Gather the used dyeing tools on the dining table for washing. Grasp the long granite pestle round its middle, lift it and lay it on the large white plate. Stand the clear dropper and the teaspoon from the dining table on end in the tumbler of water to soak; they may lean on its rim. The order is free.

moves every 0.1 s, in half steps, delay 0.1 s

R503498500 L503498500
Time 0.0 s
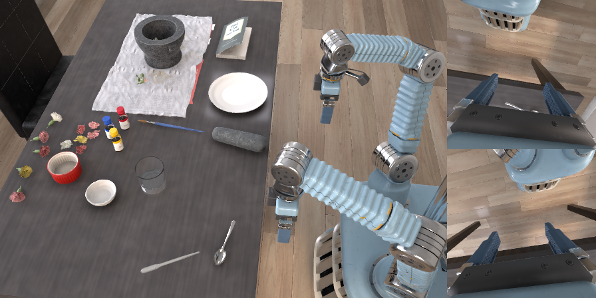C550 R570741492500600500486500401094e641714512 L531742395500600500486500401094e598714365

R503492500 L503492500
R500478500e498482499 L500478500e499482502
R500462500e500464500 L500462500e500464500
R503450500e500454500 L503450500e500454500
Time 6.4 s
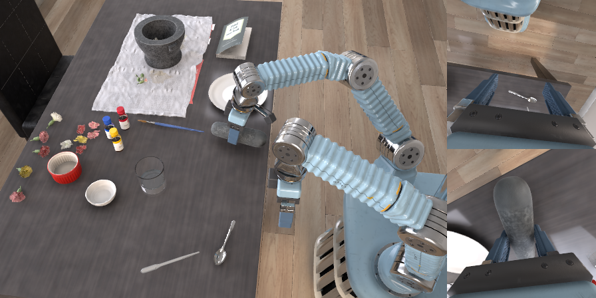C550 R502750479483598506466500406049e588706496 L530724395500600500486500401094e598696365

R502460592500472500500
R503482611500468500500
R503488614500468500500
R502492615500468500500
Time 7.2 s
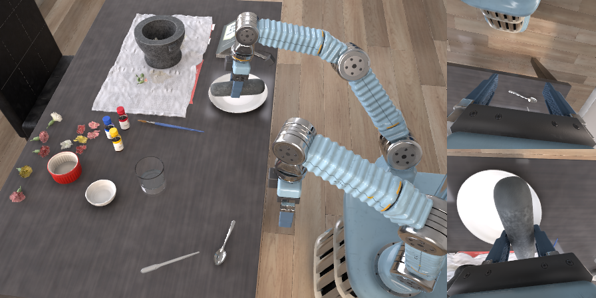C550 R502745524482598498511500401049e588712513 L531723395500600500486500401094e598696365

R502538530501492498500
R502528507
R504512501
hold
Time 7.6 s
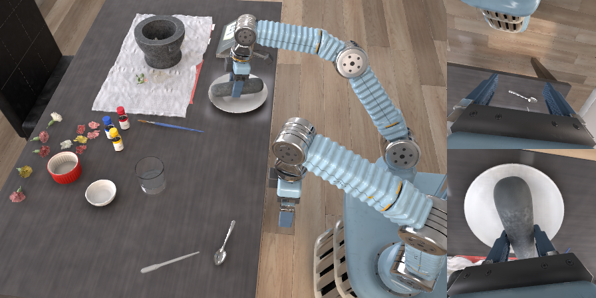C550 R502752528483598498515500401049e589712516 L530723395500600500486500401094e598696365

R502494497500498500500
hold
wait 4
R502492497
hold
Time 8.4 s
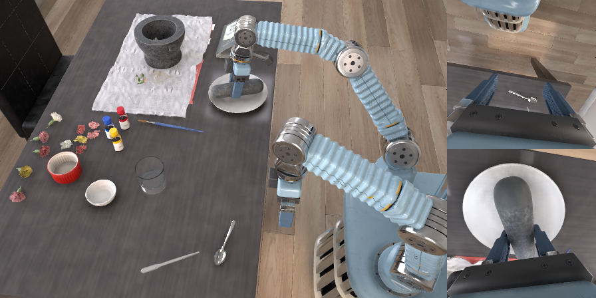C550 R502753528483598497516500401049e589712516 L530724395500600500486500401094e598696365

hold
hold
R504494498
R504498498
R503502500
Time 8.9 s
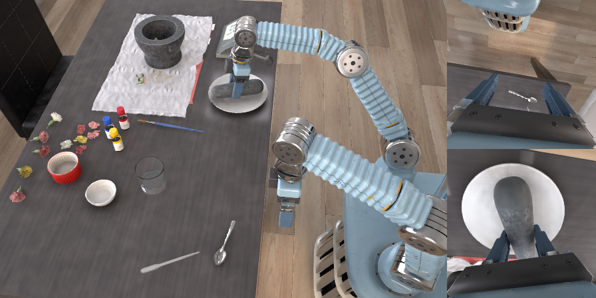C550 R502753527483598497516500401049e589712516 L531724395500600500486500401094e598696365

R503504500
R506504499
R506502499
R503504500
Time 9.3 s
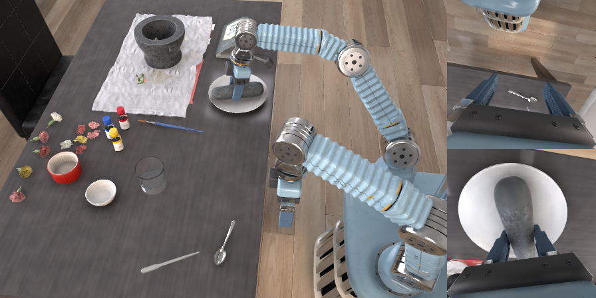C550 R502755527482598497516500401049e590711516 L531723395500600500486500401094e598696365

R503508500
R501492498
hold
hold
hold
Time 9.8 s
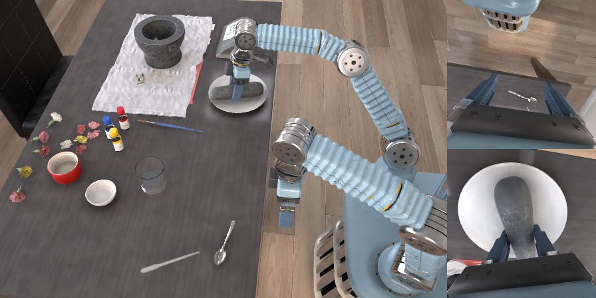C550 R502755527483598497516500401049e590712516 L530724395500600500486500401094e598696365

hold
hold
R503496500500502500527
hold
hold
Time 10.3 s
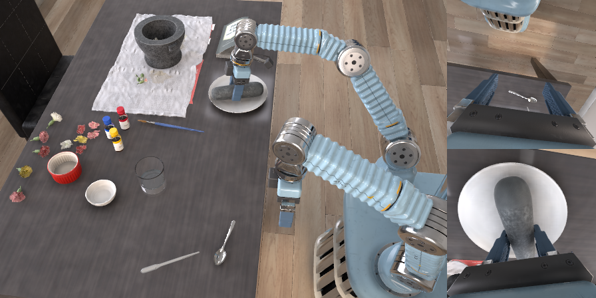C550 R502755527483598497515500401063e590712516 L531723395500600500486500401094e598696365

hold
hold
hold
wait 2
R503484500 L494500498500498503460
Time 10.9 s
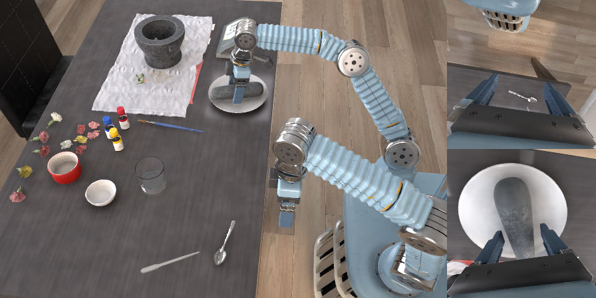C550 R502755527483598497515500401076e590712516 L531724395500600500486500401094e598696365

R506468499 L482502494499496504460
R511444499 L463508489499492507460
R518428496502500501518 L441514485499488512468
R545428487500506503500 L419522478498484516500
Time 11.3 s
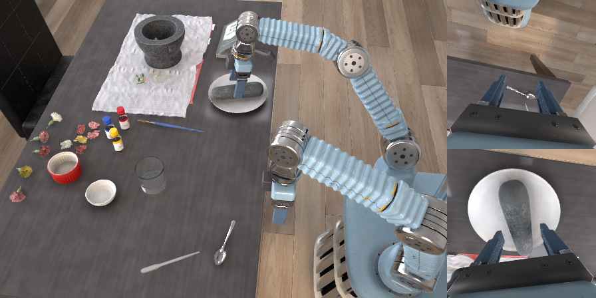C550 R504745527482598498515500401081e589711515 L522726393495600499492499400049e595697367

R576440477500512503500 L401528474497480520500
R601454467501516506500 L391530471499478524500
R613468461501518506500 L382532470499478527500
R617476459501518506500 L379532467499476527500
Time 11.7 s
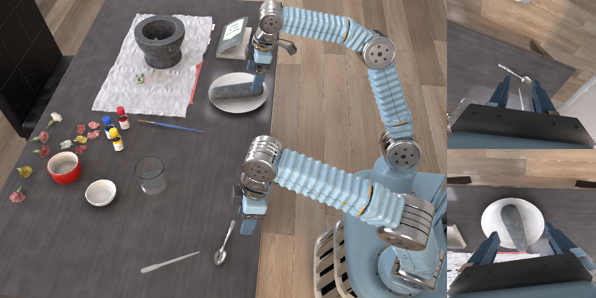C550 R523736521478598501504502400094e613700513 L500733387480598496508497400045e585700370

R611478462499518504500 L378532469502476527500
R596480468499516504500 L376532467502476527500
R574484473499512504500 L379530470504478528500
R546490483 L388528472502480527500
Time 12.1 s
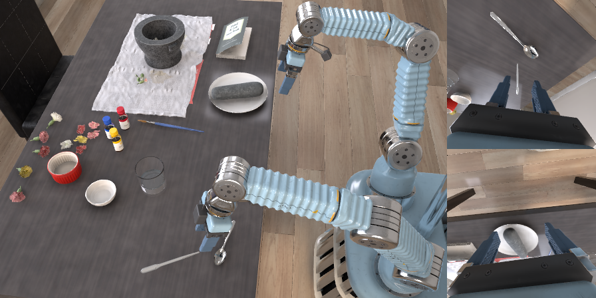C550 R543732514474596504492502400094e636696511 L474740381464593493524502403045e571708374

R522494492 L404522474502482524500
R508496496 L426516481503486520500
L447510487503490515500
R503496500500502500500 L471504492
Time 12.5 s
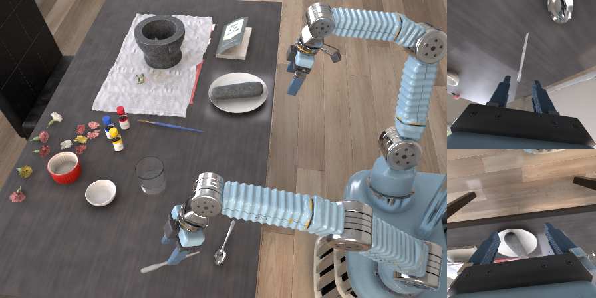C550 R545732513474597503492501400094e638696511 L459744377454588490533507406045e563714376

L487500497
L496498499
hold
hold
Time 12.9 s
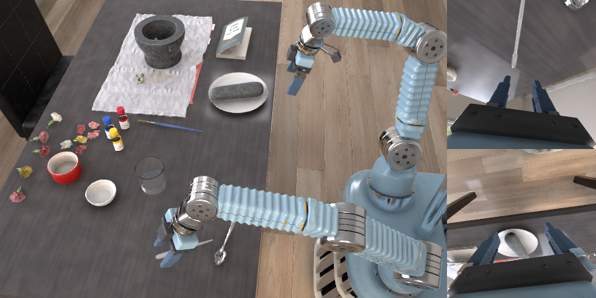C550 R546732513474597504491501400094e638696511 L455745376452587490534508406045e560717376

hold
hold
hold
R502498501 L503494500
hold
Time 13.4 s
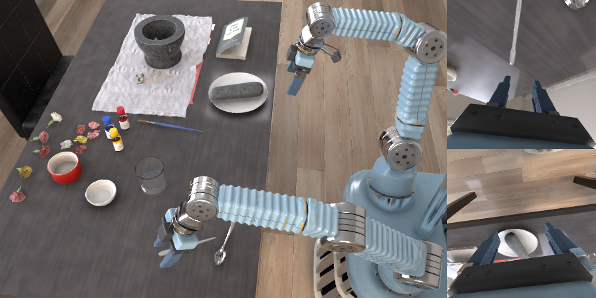C550 R545732513474597504491501400094e638696511 L456745376452587490534508406045e560716376

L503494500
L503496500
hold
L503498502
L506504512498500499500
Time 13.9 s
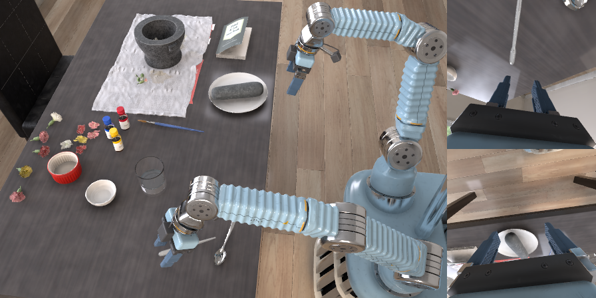C550 R545732514474597504491501400094e638696511 L456745376452587490534508406045e561716376

L508514526496502495494
L508532542494504488500
L508548549492506484500
L500550533495504491494
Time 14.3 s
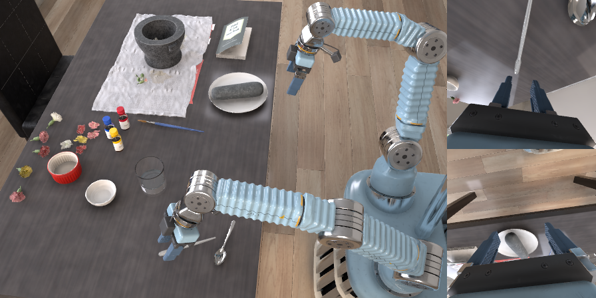C550 R545732514474597504491501400094e638696511 L457752384458590487532501405039e558718381

L491544508
L491530495500500500496
L494514495
L498502499
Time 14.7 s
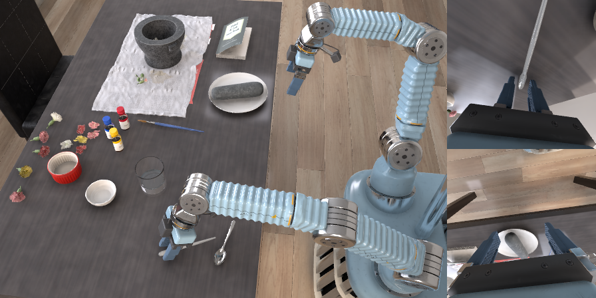C550 R545732514474597504491501400094e638696511 L455759385459590486532500405029e557719381

hold
hold
hold
L503496500500500500494
hold
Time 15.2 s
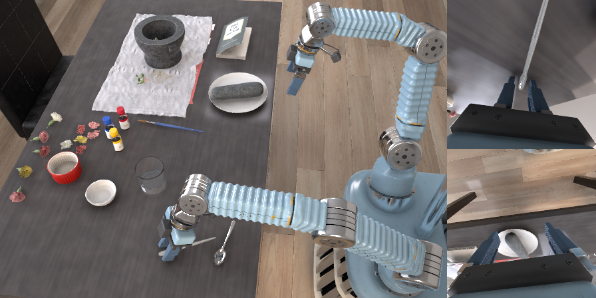C550 R546732514474597504491501400094e638696511 L455759385459590487532500405024e557720381

L503496500500500500494
hold
L501498498500500500494
hold
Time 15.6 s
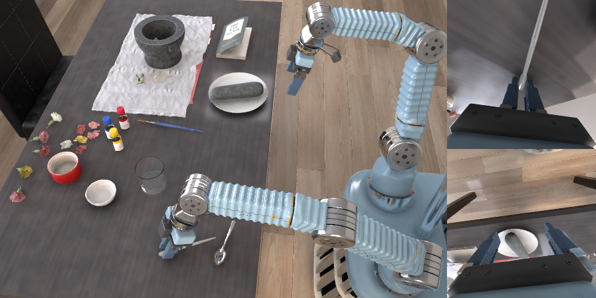C550 R546732514474597504491501400094e638696511 L455759385460590487532500405012e557720381

L501498498500500500497
hold
L503490500
L508476499
L514452501500500503500
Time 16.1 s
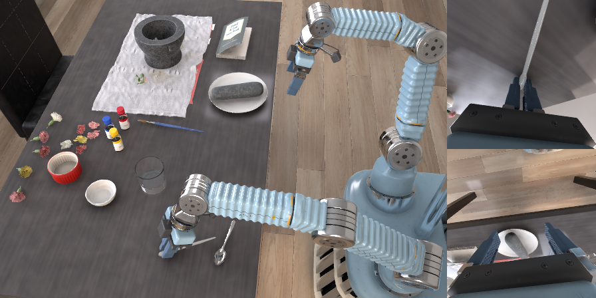C550 R545732514474597504491501400094e638696511 L455758385460591486532500405012e557720381

L518424503501500506500
L516402512500500513500
L510386526498498526500
L503376538496496538500
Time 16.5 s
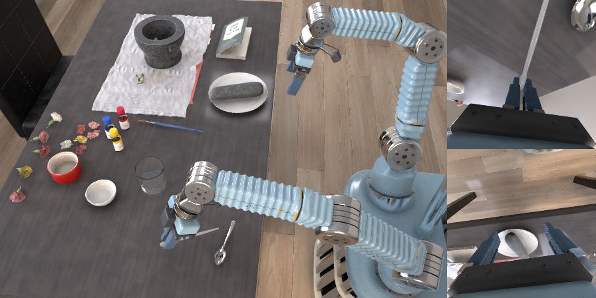C550 R545732514474597504491501400094e638696511 L458741387453587486532502405012e562715383

L497370543496496545500
L489372550496496550500
L483374558498494559500
L470392568498494564500
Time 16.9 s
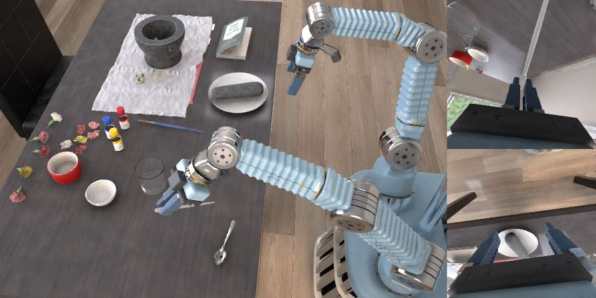C550 R546732514474597504491501400094e638696511 L456715397427567482533511406012e571708388

L454422576499496567500
L438458584497498569500
L429488589497500569500
L432508584498500562500
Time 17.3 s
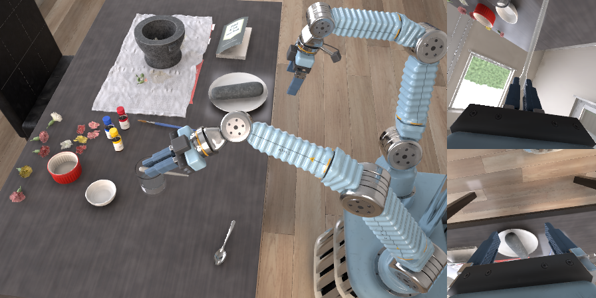C550 R546732514474597504491501400094e638696511 L446701413406525479528524407012e573708401

L442514572498502552500
L459510549498502539500e470554568
L478506528500502523500
L491502511500500510500
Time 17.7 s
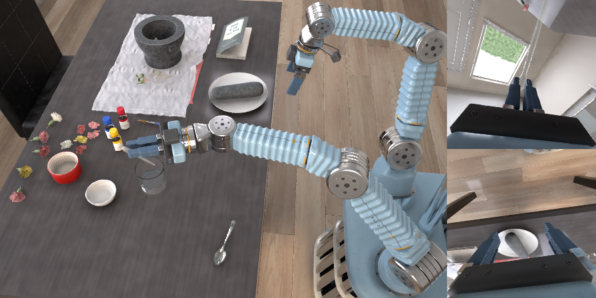C550 R545732514474597504491501400094e638696511 L435704426402493479518530406012e568718415

L498498503499500504500
hold
hold
hold
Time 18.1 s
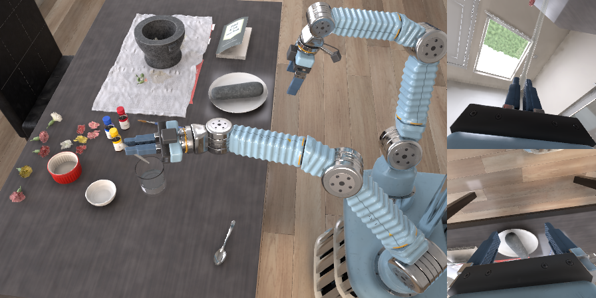C550 R546732514474597504491501400094e638696511 L434704427403490479517531406012e567719416

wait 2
L502498494
L501498493
hold
L502498497
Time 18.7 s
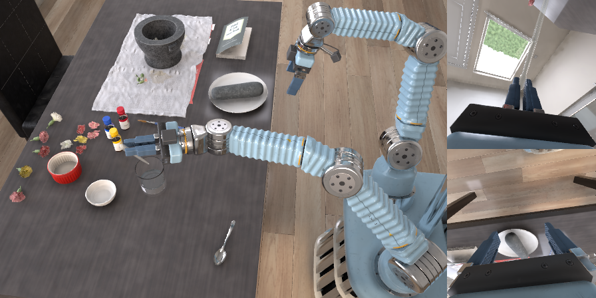C550 R546732514474597504491501400094e638696511 L434704427403490479517531406012e567719416

hold
L504498498
L503508500
L505522504
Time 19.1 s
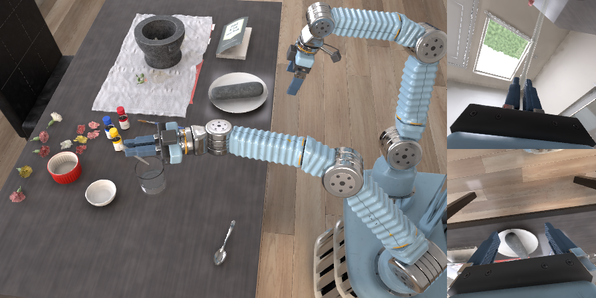C550 R546732514474597504491501400094e638696511 L434704427403490479517531406012e568718416

L508544506
L511558509
L511566511
L510564510
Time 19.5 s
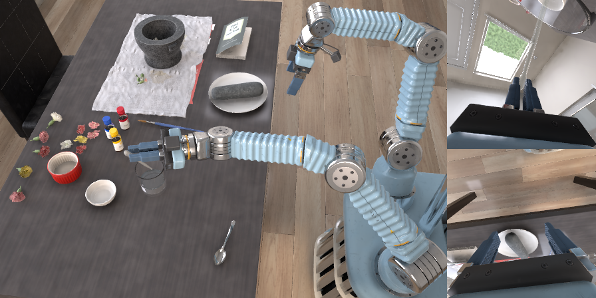C550 R546732514474597504491501400094e638696511 L435715429403490479517531406012e571719422

L509554507
R501496498 L509542505
L506526502501500498500
L503512500501500498524
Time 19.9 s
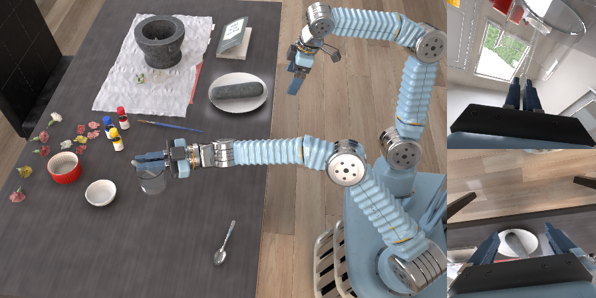C550 R545732514474597504491501400094e638696511 L437726431403490479517531406012e572721425

hold
hold
hold
hold
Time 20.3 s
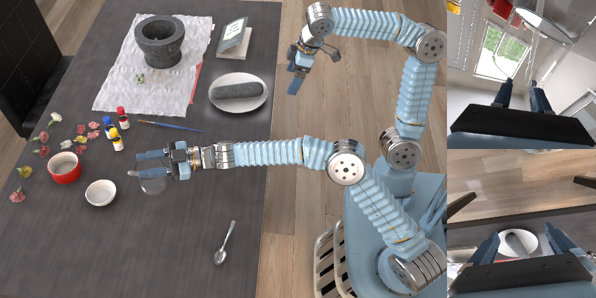C550 R545732514474597504491501400094e638696511 L437727431403491479517531406036e572721426

hold
hold
hold
L503496500
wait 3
L508494499
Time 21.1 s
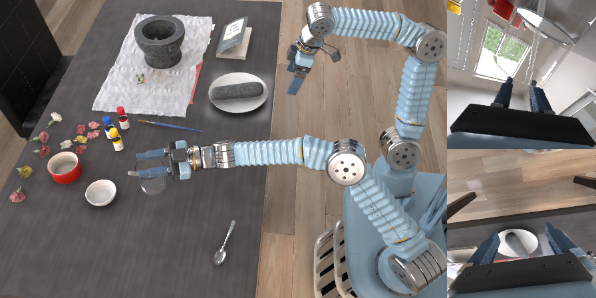C550 R545732514474597504491501400094e638696511 L437727431403491479517531406036e572721426

L519490502
L534482506
L549480505503500500500
L567480501506498492500
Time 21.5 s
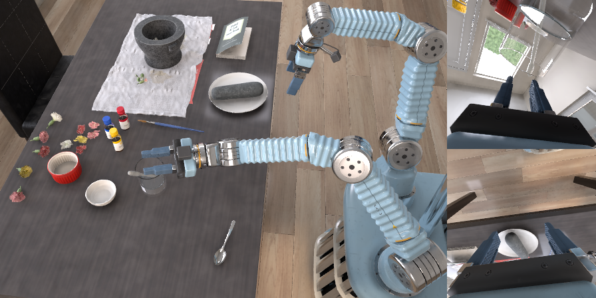C550 R545732514474597504491501400094e638696511 L443725433403491480517531407036e578717426

L577484491515498481510
L570504475523496467500
L557524463533494454500
L550536458535494448500
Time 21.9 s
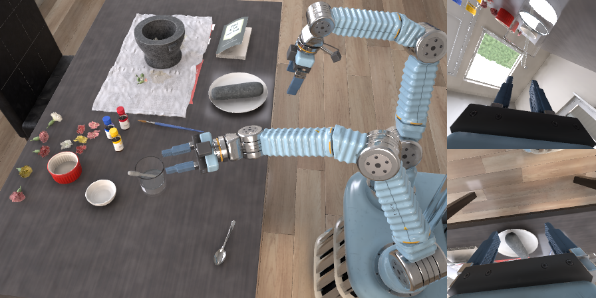C550 R546732514474597504491501400094e638696511 L458726429404515477527541413036e588704415

L551536456537492445500
L554536456537490445500
L557536456536488444500
L557534456534486443500
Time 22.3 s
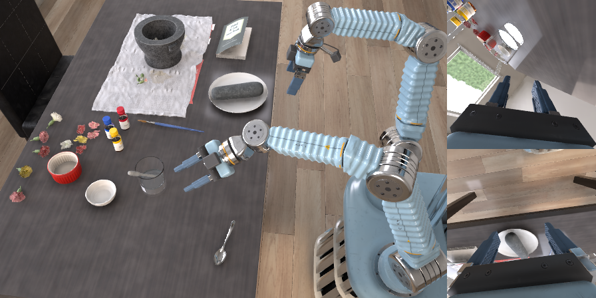C550 R545732514474597504491501400094e638696511 L469734420419555480550547427046e588699396

L559532457534482443500
L560532458531480443500
L563532458528480444500
L563530458525478441500
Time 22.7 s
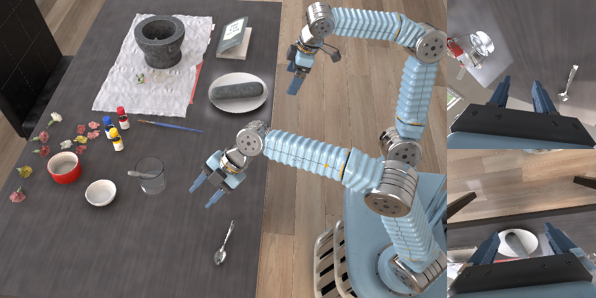C550 R545732514474597504491501400094e638696511 L481741411450586487576536446046e584700388

L562526459524476443500
L555522464520478447500
L548518467515482454500
L538514474513486464500
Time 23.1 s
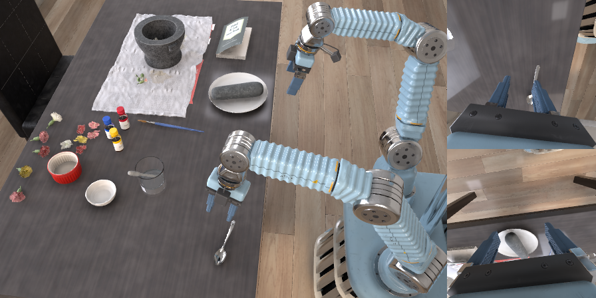C550 R545732514474597504491501400094e638696511 L493746404486599496592511462046e577704386

L527510481510488475500
L516504489505492484500
L509500495
hold
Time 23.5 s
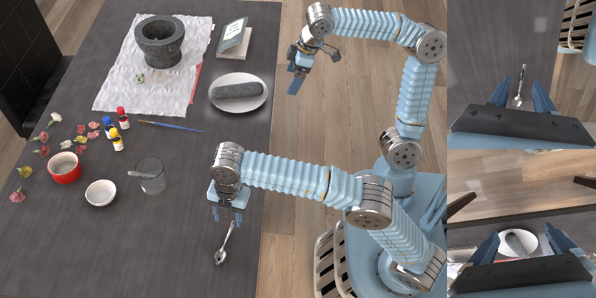C550 R545732514474597504491501400094e638696511 L496748401499600500595500468046e574705385

hold
hold
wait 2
L501508498500500500475
L503520500
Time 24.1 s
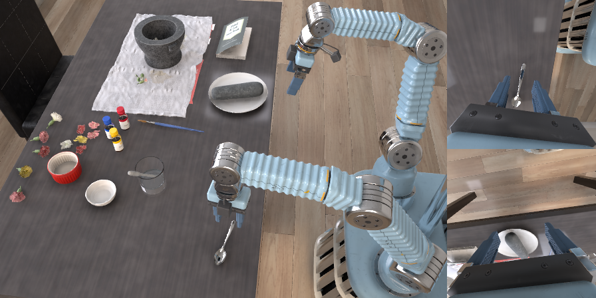C550 R545732514474597504491501400094e638696511 L497748401499600500595500468046e574705385

L503534500501500498500
L503542500501502498500
L501542498
L503534500
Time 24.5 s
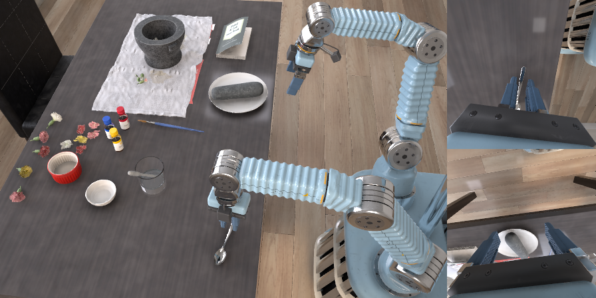C550 R545732514474597504491501400094e638696511 L497757401501600500595499467021e575705384

L502520501
L500508500
L501502498
hold
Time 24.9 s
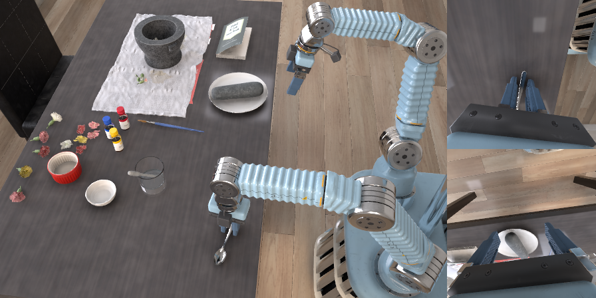C550 R545732514474597504491501400094e638696511 L497761401500600500595500467021e575705384

hold
L501498498500500500478
hold
hold
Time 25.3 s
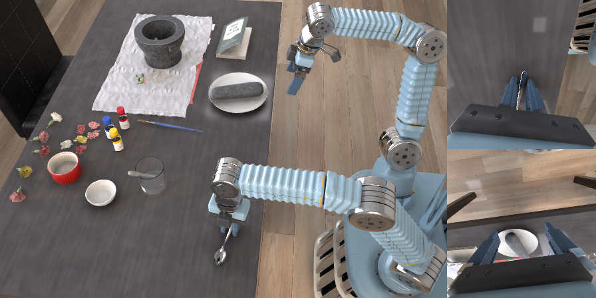C550 R545732514474597504491501400094e638696511 L497761401500600500594500467008e575705384

hold
hold
L503500500
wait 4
L500488500
L500470500
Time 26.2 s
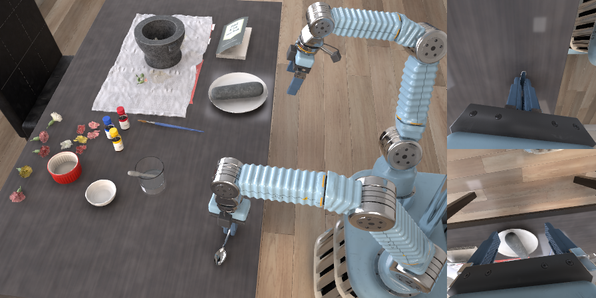C550 R545732514474597504491501400094e638696511 L497761401500600500595500467008e575705384

L500444503503498502500
L497420508508494506500
L487402520519486512500
L477392533528478519500
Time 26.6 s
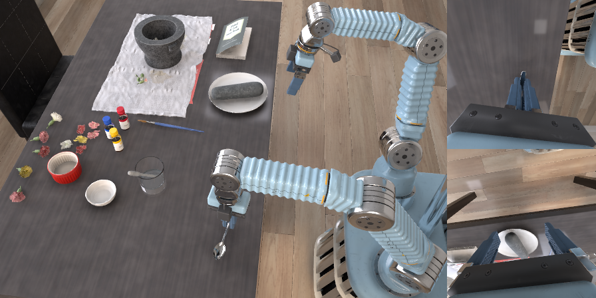C550 R545732514474597504491501400094e638696511 L496748403497600504595504471008e574705384

L467388543537472524500
L459388549545468527500
L451398551549466528500
L444406553552468528500
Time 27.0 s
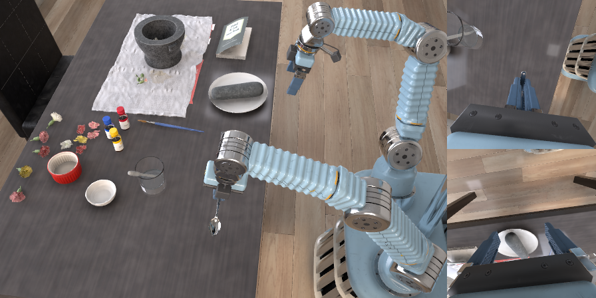C550 R545732514474597504491501400094e638696511 L488725412477593528597525495008e572706384

L436420554554470524500
L428432553556470523500
L423444554560472521500
L418456553561474519500
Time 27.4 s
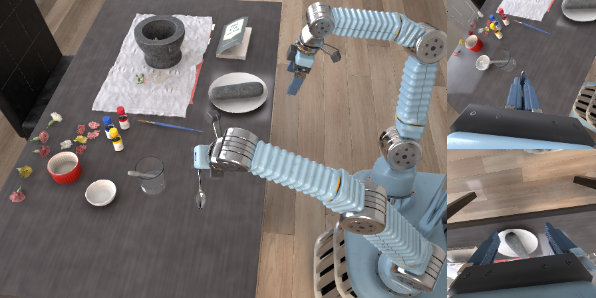C550 R545732514474597504491501400094e638696511 L474710423454571553589536528008e570708383

L417470552562478518500
L417482552562482518500
L418494548562484515500
L420502544560486514500
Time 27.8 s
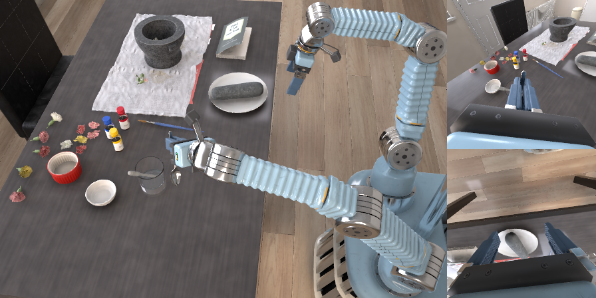C550 R545732514474597504491501400094e638696511 L457705435439538570579528554008e566711381

L433506534550490511500
L452506523539492508500
L470504512526494505500
L486500505513496503500
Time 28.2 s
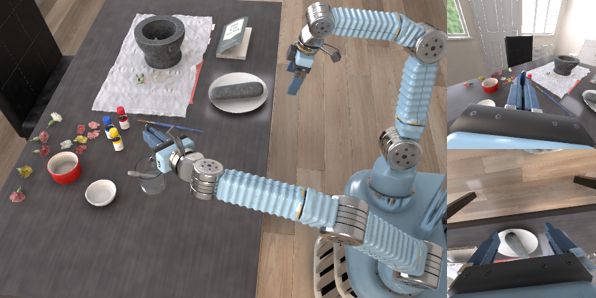C550 R545732514474597504491501400094e638696511 L444707442433510573574512566008e560717379

L494498501
L500498500
hold
hold
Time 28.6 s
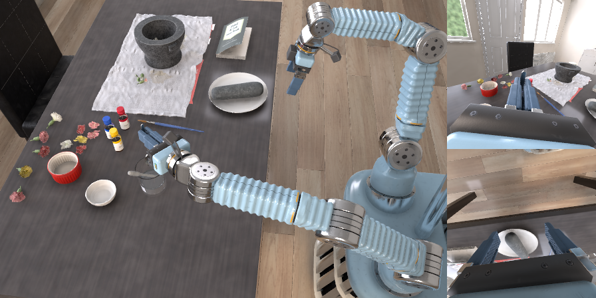C550 R545732514474597504491501400094e638696511 L443707442432507573573511567008e559717379

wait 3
L503496500
hold
hold
L504510498
L504524495
L505542491
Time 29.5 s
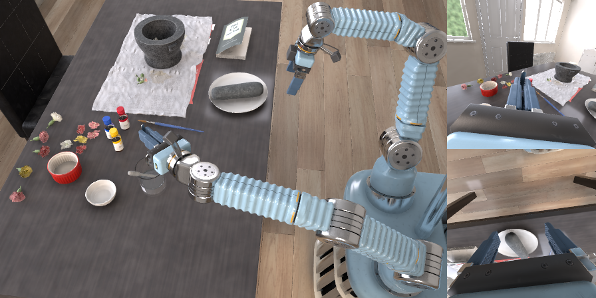C550 R545732514474597504491501400094e638696511 L443709442432507573573511567008e560717378

L507556488
L507564488
L507564488
L506556489500500500500
